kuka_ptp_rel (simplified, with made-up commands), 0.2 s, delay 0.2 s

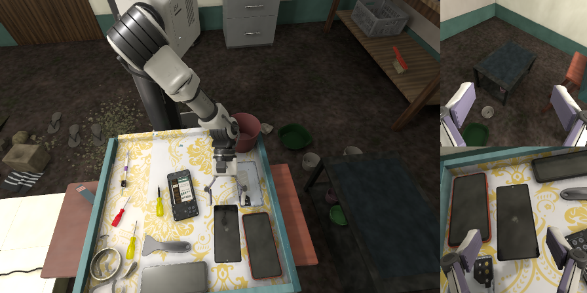R joints 130 43 109 -129 -59 -30, 521 -613 914, 28 -73 -63, -95 -32 -5, 84. L joints 167 45 116 55 -15 74, 591 318 1180, 72 -54 -43, -54 -83 14, 96. Torso joints 655. Camera 615 -863 1562, -23 54 -81, 94 34 -3

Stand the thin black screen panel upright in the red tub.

R: PTP_REL {A1 -0.91, A2 -0.32, A3 -0.09, A4 -0.91, A5 -0.51, A6 0.86}
L: PTP_REL {A1 0.03, A2 0.03, A3 0.02, A4 -0.05, A5 0.03, A6 0.04}
